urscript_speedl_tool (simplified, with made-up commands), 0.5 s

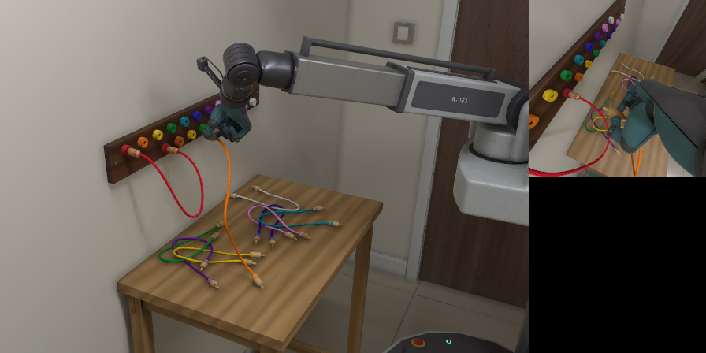R -118 454 1184, -55 83 -6, 43 34 84, 0, tips 19 36 105, 19 59 103, 7 32 70, -8 29 64, -17 31 56. Base. Camera 784, 0 42 91, 100 -1 0

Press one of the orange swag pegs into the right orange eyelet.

speedl(in_tool([0.095, 0.140, 0.122, 0.00, 0.00, 0.01]), a=5)
rq_move(254)
set_thumb([0.000, 0.000, -0.002])
set_index([0.000, 0.000, 0.000])
set_middle([0.000, 0.000, 0.000])
set_ring([0.000, 0.000, 0.000])
set_little([0.000, 0.000, 0.000])
set_base([0.000, 0.000, 0.000])
